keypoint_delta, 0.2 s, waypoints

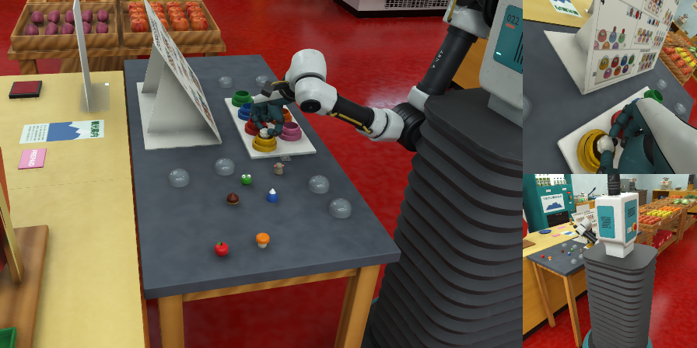R 41 595 1104, 0 100 0, -67 0 74, 10, tips 17 28 107, 18 63 109, 6 44 67, -10 42 60, -21 40 54. Base. Camera 1463, 3 55 84, 100 -5 0

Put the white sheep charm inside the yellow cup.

R501511499496500504502499497t500502498i501497499m500500500r500500499l500501499 B500500500
